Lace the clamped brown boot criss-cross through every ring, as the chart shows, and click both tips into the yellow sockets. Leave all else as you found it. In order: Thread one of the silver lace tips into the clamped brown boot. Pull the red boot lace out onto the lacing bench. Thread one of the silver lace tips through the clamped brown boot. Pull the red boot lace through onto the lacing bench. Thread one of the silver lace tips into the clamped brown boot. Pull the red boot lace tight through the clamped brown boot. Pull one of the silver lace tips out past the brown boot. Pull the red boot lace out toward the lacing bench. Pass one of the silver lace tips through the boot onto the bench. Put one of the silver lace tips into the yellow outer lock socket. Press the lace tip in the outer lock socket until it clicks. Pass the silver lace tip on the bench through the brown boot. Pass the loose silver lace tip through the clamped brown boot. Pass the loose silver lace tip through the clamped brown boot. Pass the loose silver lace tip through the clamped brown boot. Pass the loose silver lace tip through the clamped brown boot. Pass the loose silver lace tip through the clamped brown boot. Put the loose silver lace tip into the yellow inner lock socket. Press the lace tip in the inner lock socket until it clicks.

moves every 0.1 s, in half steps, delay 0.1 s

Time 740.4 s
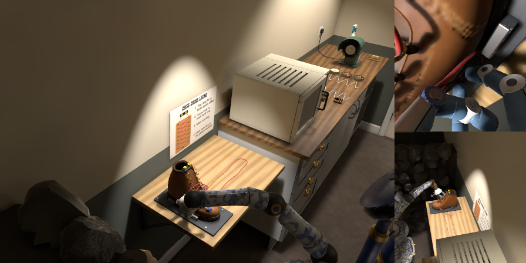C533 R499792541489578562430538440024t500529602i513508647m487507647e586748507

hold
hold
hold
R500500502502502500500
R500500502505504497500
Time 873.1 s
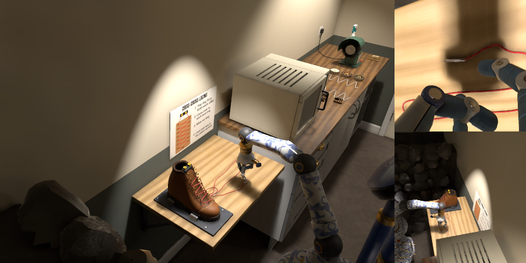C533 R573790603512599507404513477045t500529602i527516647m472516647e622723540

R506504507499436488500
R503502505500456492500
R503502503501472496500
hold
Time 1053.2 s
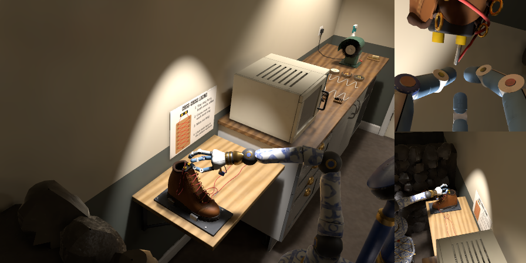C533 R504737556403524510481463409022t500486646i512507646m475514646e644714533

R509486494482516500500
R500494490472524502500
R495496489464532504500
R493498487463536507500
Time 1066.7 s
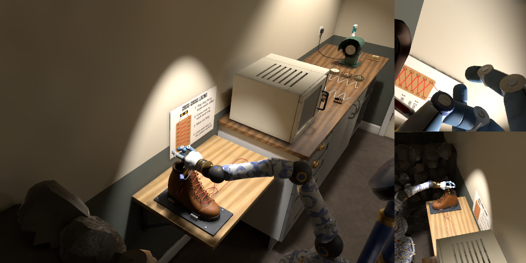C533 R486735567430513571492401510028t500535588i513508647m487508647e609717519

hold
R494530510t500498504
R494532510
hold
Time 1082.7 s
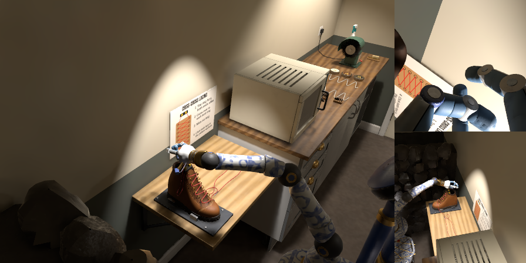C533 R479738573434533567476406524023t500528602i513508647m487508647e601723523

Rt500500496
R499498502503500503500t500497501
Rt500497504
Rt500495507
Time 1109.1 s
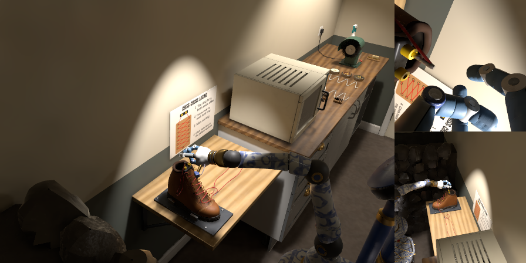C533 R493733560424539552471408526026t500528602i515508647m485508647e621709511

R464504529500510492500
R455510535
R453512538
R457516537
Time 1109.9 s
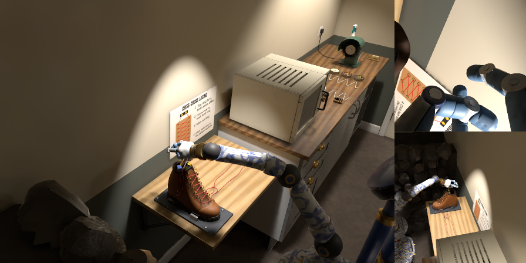C533 R478737571432546557466411530026t500529602i515508647m485508647e600724521

R500506502
hold
hold
hold
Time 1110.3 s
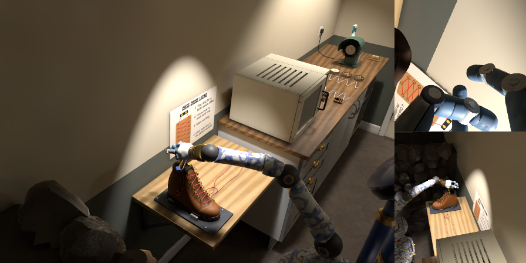C533 R478739572432545558466411530026t500529602i515508647m485508647e599724522

hold
hold
R500500500
R500504500
R500506500
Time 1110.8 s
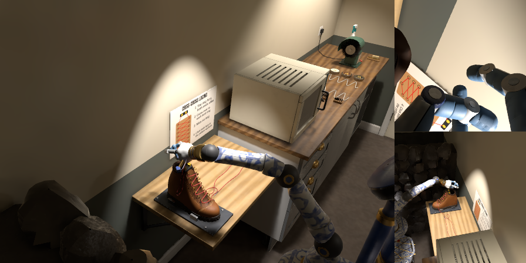C533 R478739572432545558466411530026t500529602i515508647m485508647e599724522

R500506500
R500506500
R500506500
R500508500t500499499
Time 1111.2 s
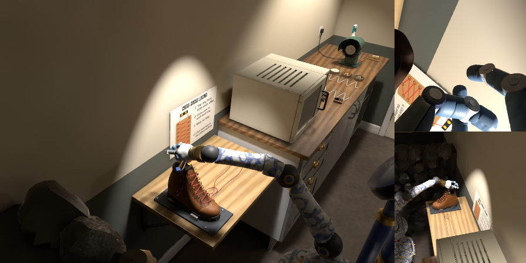C533 R478740572432545558466411530026t500529602i515508647m485508647e600724522

R500500500t500498499
hold
Rt500498501
Rt500500503
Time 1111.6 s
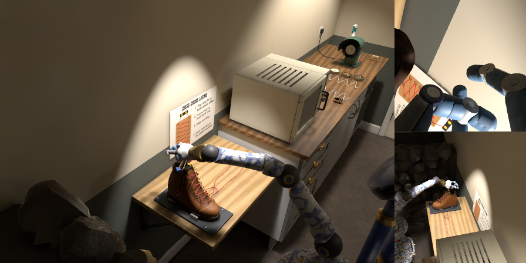C533 R478740572432546557466411530025t500527601i515508647m485508647e600724522

Rt500501504
Rt500502501
R498500500t500503496
R496504501t500502494
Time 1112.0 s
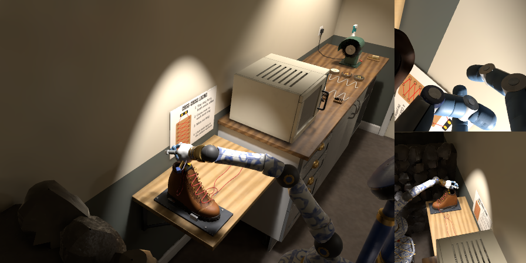C533 R478740572432545557466411530026t500528604i515508647m485508647e600724522

hold
R499504502
Rt500498502
Rt500496507
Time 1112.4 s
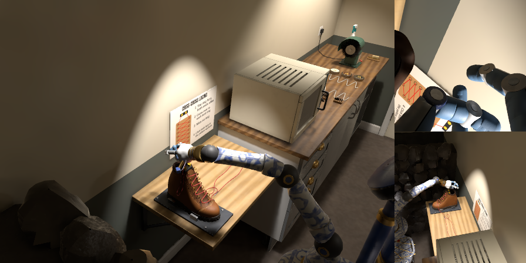C533 R478740572432546557465411530027t500530598i515508647m485508647e599724522

Rt500495507
Rt500495505
R498506500t500497502
R496508501t500500498
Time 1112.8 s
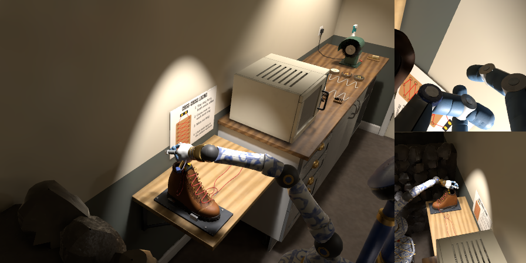C533 R478740572432546557465411531024t500525604i515508647m485508647e599724522

Rt500503495
Rt500506495
R497508503t500506498
Rt500505497
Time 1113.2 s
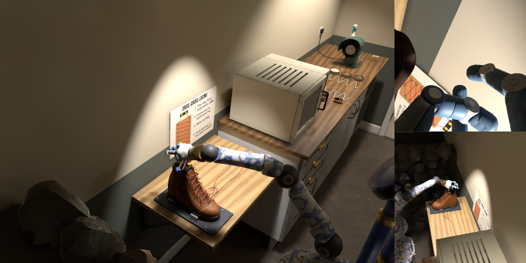C533 R478740572432547557465412531027t500529599i515508647m485508647e599725522

Rt500501499
Rt500497502
R495508505t500495504
R495510505
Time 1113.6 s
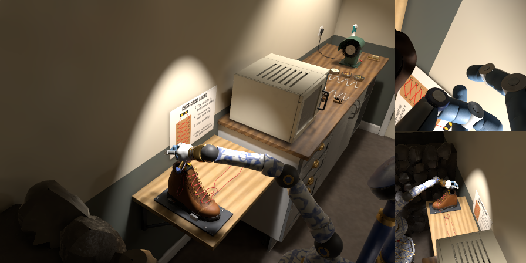C533 R478740572432547557465412531028t500531598i515508647m485508647e599725522

Rt500495505
Rt500495503
Rt500495503
hold
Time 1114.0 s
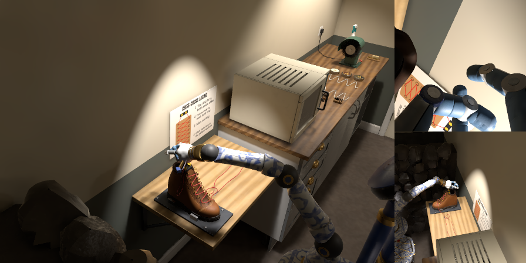C533 R478740572433548557464412531024t500526602i515508647m485508647e599725522

hold
R493512506505502505500
hold
R491514504
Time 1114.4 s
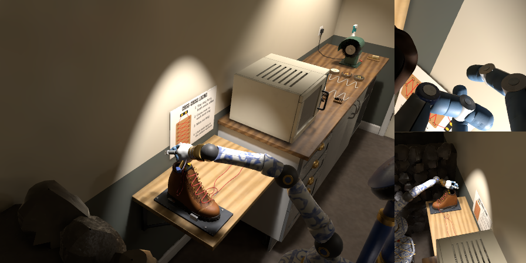C533 R478741572433548557464413532023t500524603i515508647m485508647e598725522

R489516505
hold
hold
hold
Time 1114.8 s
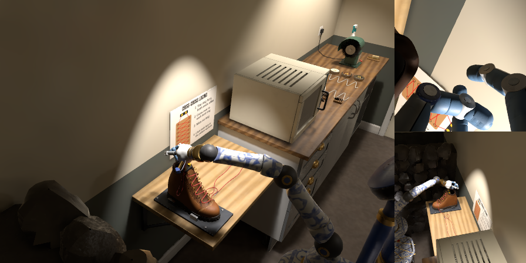C533 R477742572434549557463413532023t500524603i515508647m485508647e598726522

hold
hold
R505498503
R507502503
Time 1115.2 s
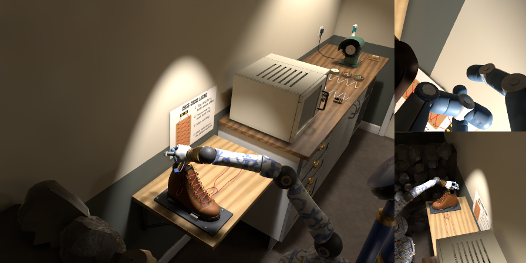C533 R476743572433547558465412531023t500523604i515508647m485508647e597726522

hold
R505502503
hold
hold
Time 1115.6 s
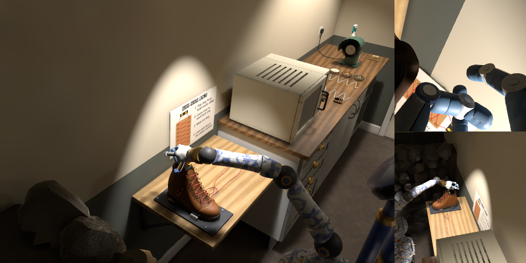C533 R477743573434547559465412532023t500523603i515508647m485508647e597726522

hold
R507504504
R509506504
hold
hold
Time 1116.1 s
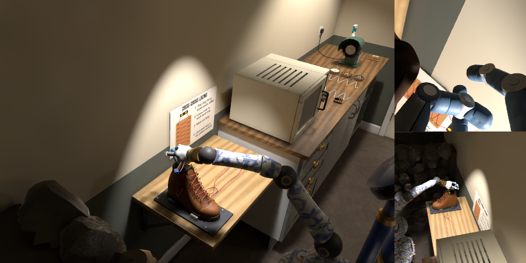C533 R477743573434547559465412532023t500523603i515508647m485508647e597726522

hold
hold
R510504506
R512506506
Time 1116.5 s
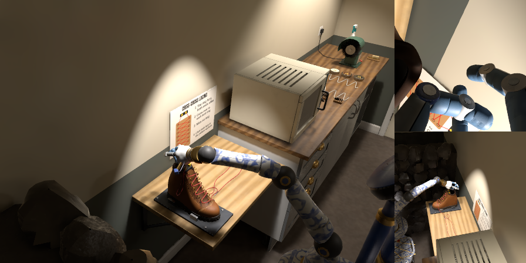C533 R477744573435549558464413534023t500524603i515508647m485508647e597726522

hold
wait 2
R512502507
R512504509
hold
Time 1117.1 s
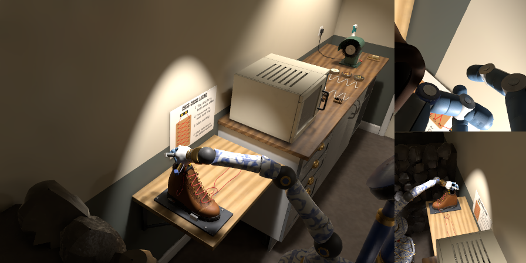C533 R477745572436549559464413534023t500524603i515508647m485508647e597726522

R512502509
hold
hold
R513500513
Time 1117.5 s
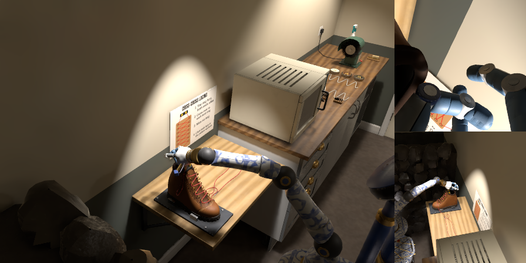C533 R477745572437550559464413534023t500524603i515508647m485508647e597726522

R515502513
R516504515
hold
hold
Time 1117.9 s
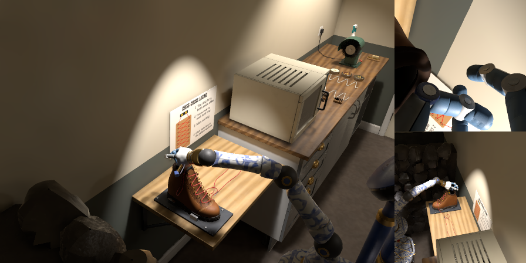C533 R478746572436548560465412534023t500524603i515508647m485508647e598725521

hold
R508498515
R506494515
R503490514
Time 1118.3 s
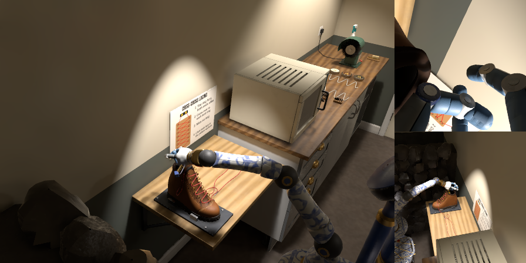C533 R478746572436548561466412533023t500524603i515508647m485508647e598725521

R505484513
R507478511
R509472510
R506470509
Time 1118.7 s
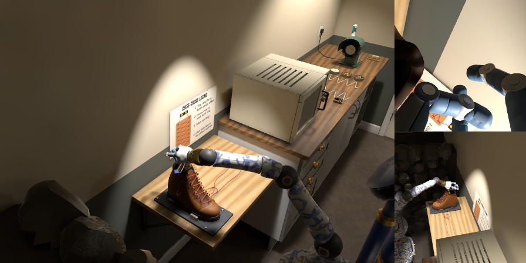C533 R478743573435546561467411531023t500523604i515508647m485508647e598725521

R506470509
R503482505
R500494500
hold
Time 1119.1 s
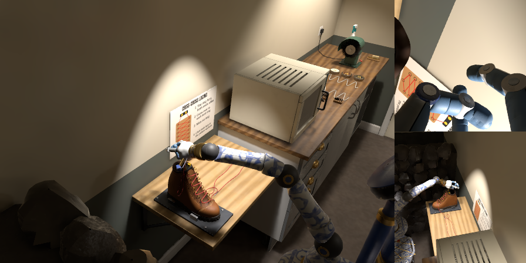C533 R479738574433545559466411530023t500523604i515508647m485508647e599725522

hold
hold
hold
R498498499
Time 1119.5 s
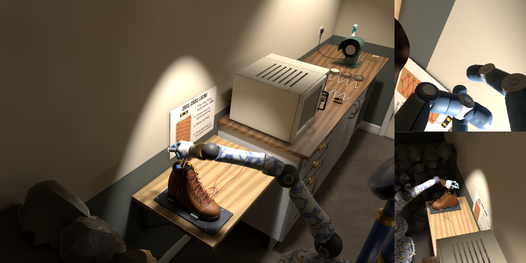C533 R478738574432545558466411530023t500523604i515508647m485508647e599724522

hold
hold
hold
R501494498503500503500
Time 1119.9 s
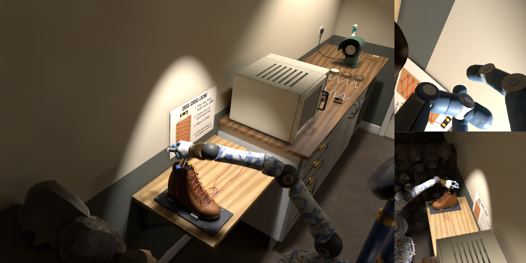C533 R478738573432545558466411530023t500523604i515508647m485508647e599725522

R501490496508500508500
R503482493514500515500
R503478493520500522500
R504474491522500524500
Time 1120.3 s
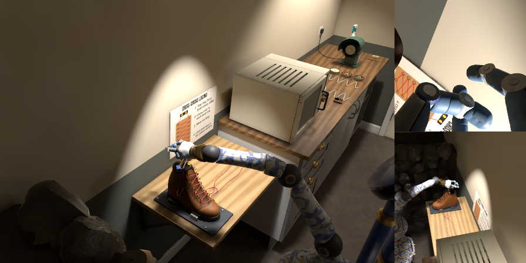C533 R478736573430538560471407525023t500523604i515508647m485508647e601722520

R504476489522498524500
R503482493517498519500
R501488496511500512500
hold
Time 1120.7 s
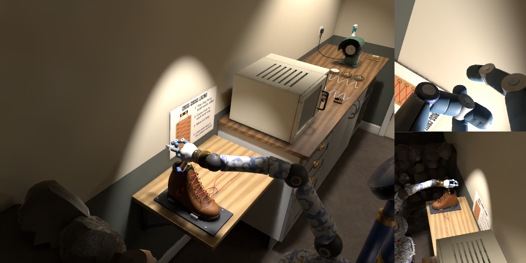C533 R479730571425517564487401511023t500523604i515508647m485508647e605717514

hold
R502500500500500502500
hold
R500498500
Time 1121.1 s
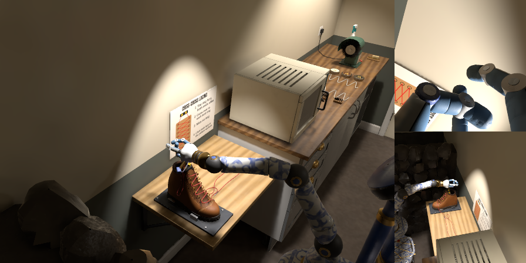C533 R479730571425514565489401509023t500523604i515508647m485508647e605717514

hold
R500504500
R500510500
R500512500
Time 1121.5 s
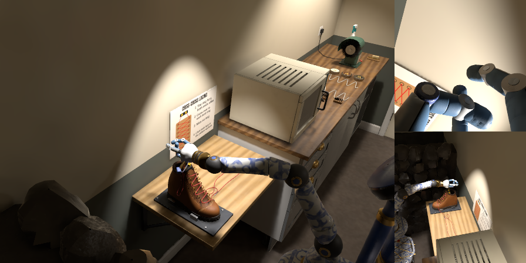C533 R479730571425513565490401509023t500523604i515508647m485508647e605717514

R499510502498500499500
hold
R500502500
hold
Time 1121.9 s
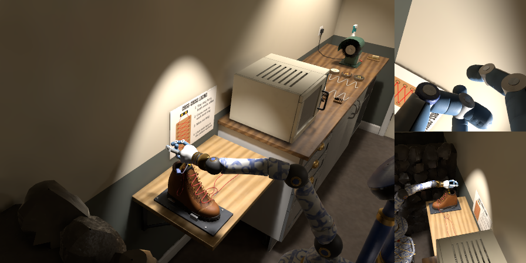C533 R479732571425515565489401510023t500523604i515508647m485508647e605717514

hold
hold
hold
R500500502
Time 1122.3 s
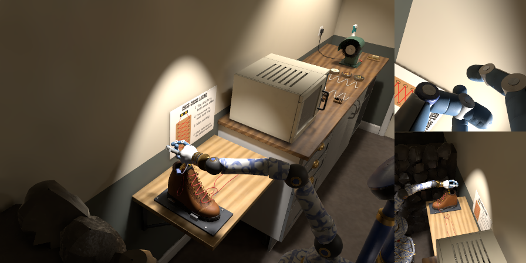C533 R479732571425515565489401510023t500523604i515508647m485508647e605717514

R502500501
R502500501
hold
hold
hold
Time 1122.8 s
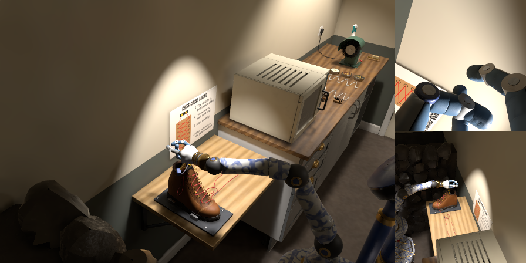C533 R479732571425515565489401510023t500523604i515508647m485508647e605717514

R500502500
R500504500
R500506500
R500504500
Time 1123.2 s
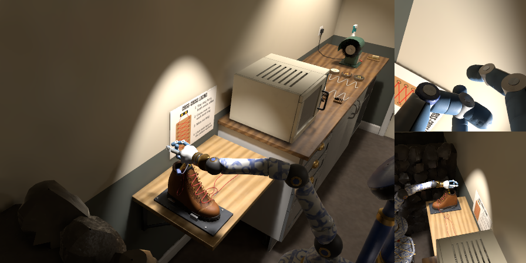C533 R479733571425515565489401510023t500523604i515508647m485508647e605717514

R500504500
R500500500
hold
hold
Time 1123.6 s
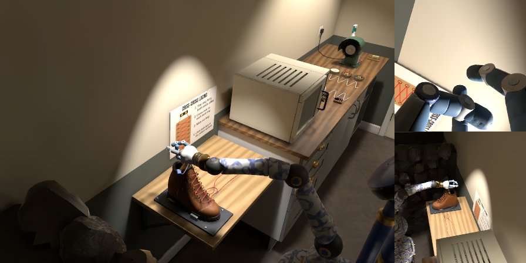C533 R479733571425515564489401510023t500524603i515508647m485508647e605717514

hold
hold
hold
hold
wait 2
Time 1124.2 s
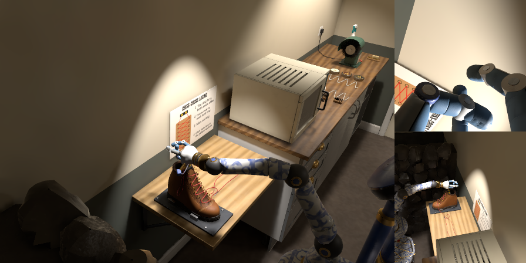C533 R479733571425515564489401510023t500524603i515508647m485508647e605717514

R499502502
R499504502
hold
R498504500
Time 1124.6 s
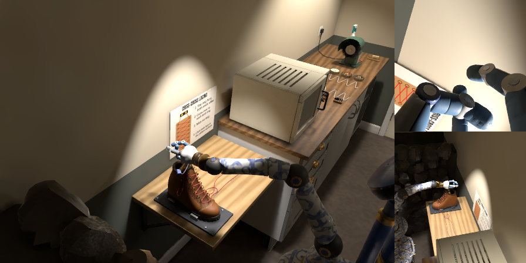C533 R479733572425515564489401510023t500524603i515508647m485508647e605717514

R498504500
hold
hold
R496506501
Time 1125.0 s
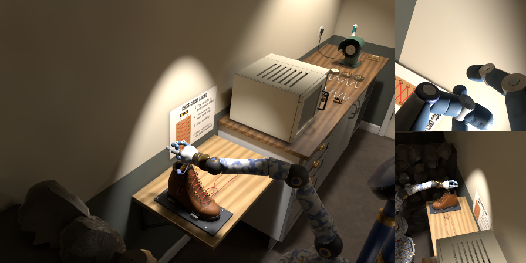C533 R479733571425516564488401511023t500524603i515508647m485508647e605717514

R496508501
hold
hold
hold
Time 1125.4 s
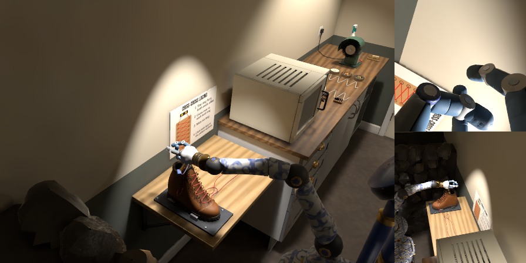C533 R479733571425516564488401511023t500524603i515508647m485508647e605717514

R495510503
R495512505
hold
R495510505505500505500
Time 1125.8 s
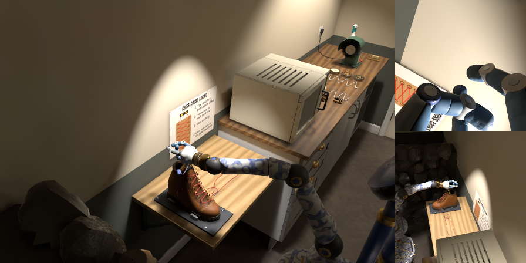C533 R479734571425517564487402512023t500524603i515508647m485508647e605717514

Rt500500501
hold
Rt500499501
R491512506
R491516506t500499501
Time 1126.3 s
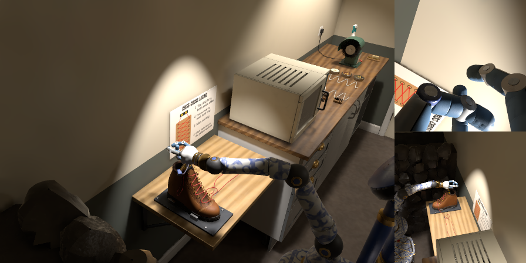C533 R479734571425517564487402512024t500525602i515508647m485508647e605717514

Rt500499501
hold
hold
hold
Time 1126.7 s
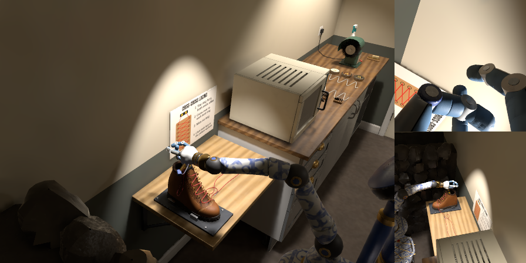C533 R479734571425518564487402511024t500525601i515508647m485508647e605717514

R493506506
R493500506508502508500t500499501
R495490505509502510500
R495482505509502510500
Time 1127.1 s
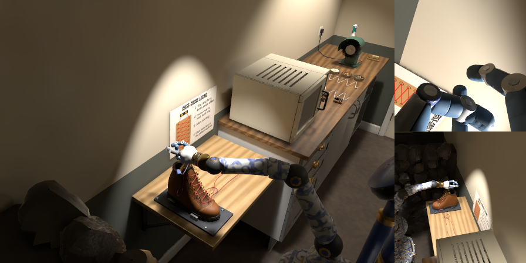C533 R479734571425516564488401511024t500525602i515508647m485508647e605717514

R497472505
R500464500505500505500
R511462495
R523466493
